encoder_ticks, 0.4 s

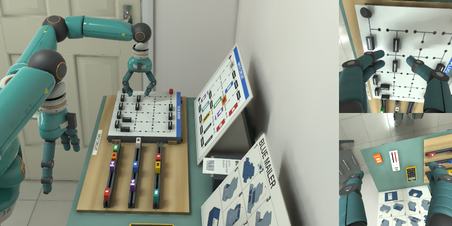R joints 148 71 -74 107 131 -107 -14, 372 -146 305, 0 0 -100, 0 100 0, 126, tips 0 -75 146, 12 74 147, -12 74 147. L joints 102 118 -82 90 -71 89 3, 379 592 91, -6 -2 -100, 99 14 -6, 43, tips 0 31 145, 12 -30 146, -12 -29 146. Torso joints 390. Base. Camera 730 -906 931, -13 84 -52, 99 16 2
3736,2860,1201,3268,3539,831,1889,126,0,-75,146,12,74,147,-12,74,147,3208,3386,1109,3067,1238,3066,2087,43,0,31,145,12,-30,146,-12,-29,146,390,0,0,2048

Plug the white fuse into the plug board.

3736,2860,1201,3268,3539,831,1889,126,0,-75,146,12,74,147,-12,74,147,3207,3364,1168,3219,1235,3052,2270,46,0,32,146,12,-31,146,-12,-31,146,390,0,0,2048
